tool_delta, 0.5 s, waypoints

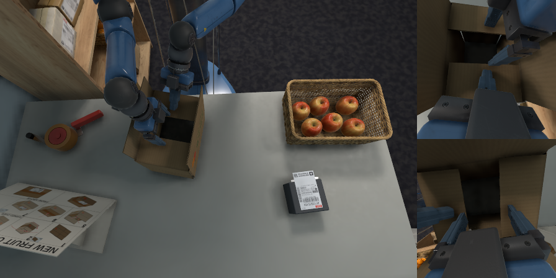R -171 670 250, 22 98 -3, -9 -1 -100, 94. L -138 672 332, -22 76 -61, -94 -1 33, 0. Base. Camera 879, -3 95 30, 100 3 0

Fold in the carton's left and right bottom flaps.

R491492508499500508500 L500500501501499500501 B500501500
